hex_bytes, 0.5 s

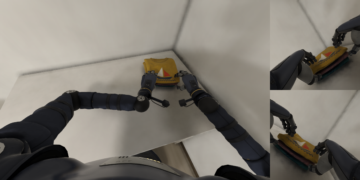R 253 465 398, -17 75 64, -9 -66 74, 44, tips 15 17 124, 21 76 125, 4 76 125, -13 77 122, -28 78 110. L 114 465 396, 29 74 61, -16 66 -73, 44, tips 15 -17 124, 21 -76 125, 4 -76 125, -13 -77 122, -27 -79 110. Base. Head 6 54. Camera 534, 0 81 58, 100 0 0

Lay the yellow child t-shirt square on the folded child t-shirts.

8627706C988B7AD84D8C48008008008008008008008008008008008008008008007E78906B875C8337BF8AD800800800800800800800800800800800800800800800800800800800800
